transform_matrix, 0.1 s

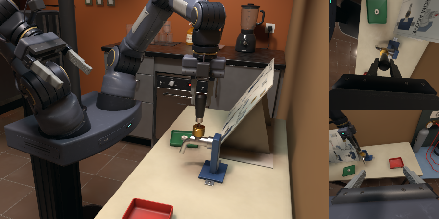R 256 -292 306, 80 15 -58, 16 -99 -3, 110. L 493 -57 219, 0 0 -100, 95 30 0, 30. Base. Camera 753 -802 491, -42 83 -36, 89 46 3
right matrix: 0.579 0.160 0.800 0.256 0.066 -0.986 0.150 -0.292 0.813 -0.034 -0.581 0.306; gripper: 0.110
left matrix: -0.299 0.954 -0.003 0.493 0.954 0.299 0.000 -0.057 0.001 -0.002 -1.000 0.219; gripper: 0.030
base: 0.000 0.000 0.000

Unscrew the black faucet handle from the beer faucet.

right matrix: 0.578 0.160 0.800 0.256 0.066 -0.986 0.150 -0.292 0.813 -0.034 -0.581 0.306
left matrix: -0.724 0.690 -0.003 0.493 0.690 0.724 0.000 -0.057 0.002 -0.002 -1.000 0.220; gripper: 0.022
